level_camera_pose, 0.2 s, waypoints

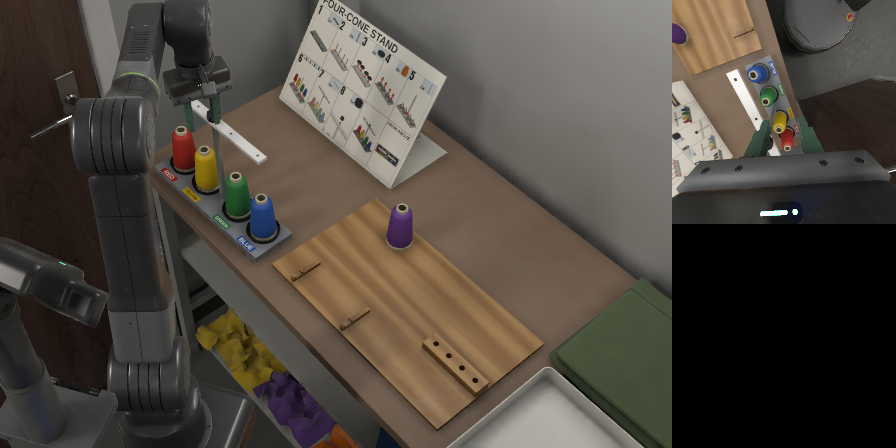R -233 1158 1240, 0 100 0, -89 0 -45, 39. Base. Camera 1469, 1 76 65, 100 -1 0
R442790560500600500411500455039 B500500500

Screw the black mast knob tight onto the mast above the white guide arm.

R444792572500600500426500432039
